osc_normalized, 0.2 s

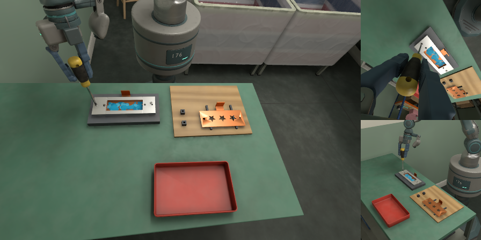R 354 -442 182, 26 -2 -97, -15 99 -6, 29. Base. Camera 818 -427 604, -41 33 -85, 47 88 11

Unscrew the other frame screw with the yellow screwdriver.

[-0.022, -0.038, -0.001, 0.002, -0.009, 0.686, 1.00, 0.000, 0.000, 0.000]
